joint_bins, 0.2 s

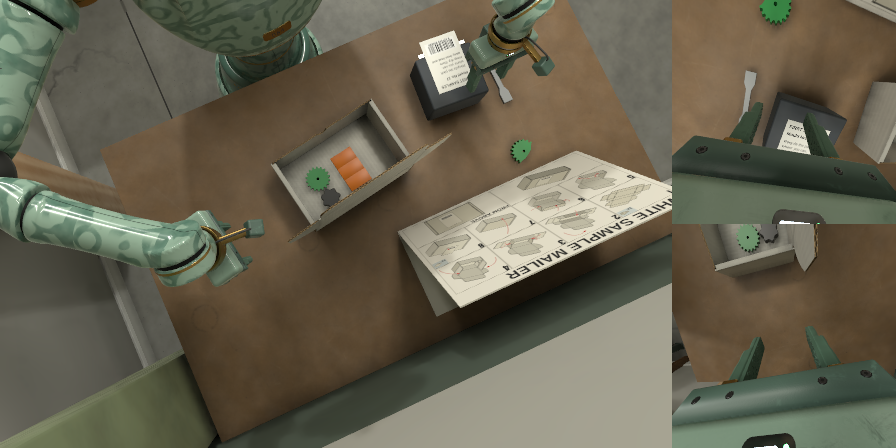R joints 88 55 -85 101 124 -100 -19, 469 -260 181, -1 18 -98, 100 7 0, 59. L joints 89 69 -104 118 94 -75 71, 419 312 103, 19 -8 -98, -7 -100 7, 58. Torso joints 392. Base. Camera 593 -135 1051, -8 5 -100, 50 87 1

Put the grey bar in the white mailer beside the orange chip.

128 128 128 128 128 128 128 137 122 143 131 110 141 137 83 134 128 128 128 128
